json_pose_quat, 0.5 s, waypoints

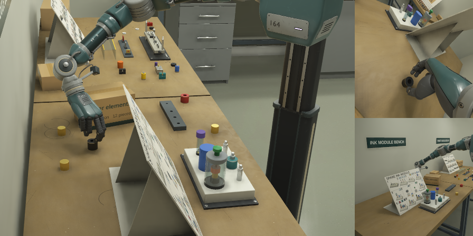R 506 -397 48, 0 0 -100, 9 100 0, 37, tips 15 21 124, 24 73 126, 6 73 125, -10 40 66, -22 39 59. Base. Camera 1503 671 803, -72 -54 -43, -61 79 5
{"arm": {"position": [0.506, -0.397, 0.048], "rotation": [0.001, -0.047, -0.999, -0.002], "gripper": 0.037, "thumb": [0.015, 0.021, 0.124], "index": [0.024, 0.073, 0.126], "middle": [0.006, 0.073, 0.125], "ring": [-0.010, 0.040, 0.066], "little": [-0.022, 0.039, 0.059]}, "base": [0.000, 0.000, 0.000]}

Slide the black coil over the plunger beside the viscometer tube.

{"arm": {"position": [0.506, -0.397, 0.025], "gripper": 0.012, "thumb": [0.015, 0.030, 0.125], "index": [0.024, 0.067, 0.126], "middle": [0.006, 0.064, 0.125], "ring": [-0.010, 0.040, 0.065], "little": [-0.021, 0.039, 0.059]}}
